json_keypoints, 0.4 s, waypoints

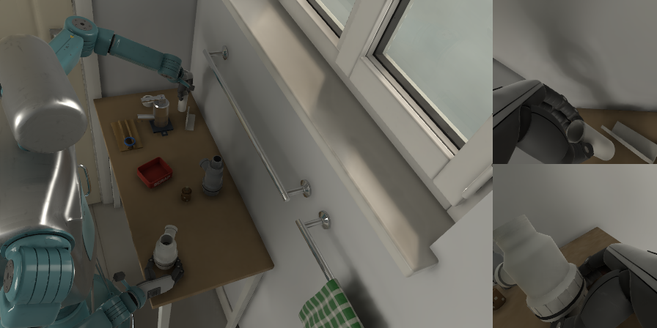R 337 -59 780, 35 88 -31, 93 -37 0, 51, tips 15 12 124, 21 78 125, 4 79 126. L 520 534 901, 0 0 -100, -62 -79 0, 23, tips 15 -29 124, 21 -68 125, 4 -65 125. Base. Camera 184 -605 1949, 34 56 -76, 93 -31 19
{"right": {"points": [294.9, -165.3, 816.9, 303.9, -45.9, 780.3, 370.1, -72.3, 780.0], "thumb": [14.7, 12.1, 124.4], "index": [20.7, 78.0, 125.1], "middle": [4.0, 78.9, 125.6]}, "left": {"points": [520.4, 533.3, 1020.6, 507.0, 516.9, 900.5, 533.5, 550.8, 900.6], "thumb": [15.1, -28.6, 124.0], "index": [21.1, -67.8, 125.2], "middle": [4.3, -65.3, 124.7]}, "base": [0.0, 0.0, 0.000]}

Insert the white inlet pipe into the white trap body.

{"right": {"points": [295.1, -165.3, 816.4, 311.0, -48.7, 779.7, 363.5, -69.6, 779.6], "thumb": [18.7, 53.1, 112.4], "index": [20.1, 52.4, 118.8], "middle": [4.4, 65.9, 122.6]}, "left": {"points": [515.9, 432.4, 1047.8, 507.5, 421.1, 927.9, 523.9, 443.5, 927.8], "thumb": [19.1, -63.3, 108.5], "index": [20.1, -42.9, 115.7], "middle": [4.9, -53.8, 120.2]}}
